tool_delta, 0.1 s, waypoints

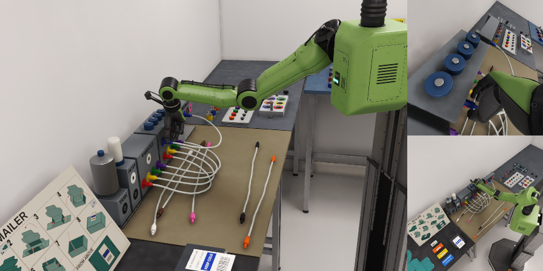R -172 736 1511, -20 93 -32, 32 37 87, 26, tips 15 26 124, 23 67 125, 6 68 125, -10 40 66. Base. Camera 1720, -3 43 90, 100 6 0

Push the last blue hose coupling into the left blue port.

R501500506501500500499t501499500i500500500m501500500r500500499 B500500501
